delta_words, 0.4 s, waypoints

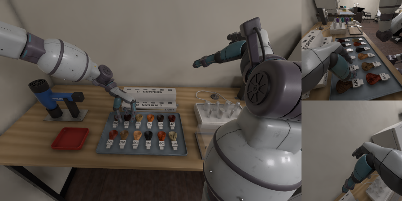R 195 139 402, -36 39 84, 80 -33 50, 119, tips 21 -14 152, 30 130 154, 6 130 155. L -126 507 468, 1 84 -54, -100 -2 -4, 18, tips 21 -31 153, 23 -85 154, 8 -54 93. Camera 541, 0 63 78, 100 0 0

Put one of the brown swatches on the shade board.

R right 0 tipaway 0t500500500 L right 4 down 8 cw 1 open 1t500500500i499500500m500500499
